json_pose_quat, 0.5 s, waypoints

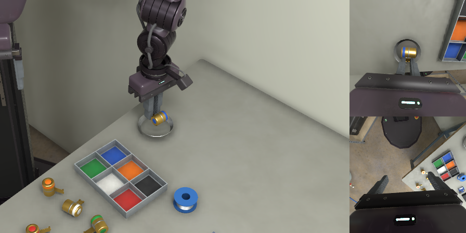R 304 49 239, 0 0 -100, 0 100 0, 110. L 220 389 47, 0 0 -100, 50 -87 0, 12. Camera 1186 177 976, -70 19 -69, 20 98 7
{"right": {"position": [0.304, 0.049, 0.239], "rotation": [0.001, 0.000, -1.000, 0.001], "gripper": 0.110}, "left": {"position": [0.220, 0.389, 0.047], "rotation": [0.002, 0.966, 0.259, -0.001], "gripper": 0.012}}

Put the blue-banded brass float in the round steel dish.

{"left": {"position": [0.218, 0.391, 0.039], "rotation": [0.000, 0.966, 0.260, 0.000], "gripper": 0.008}}
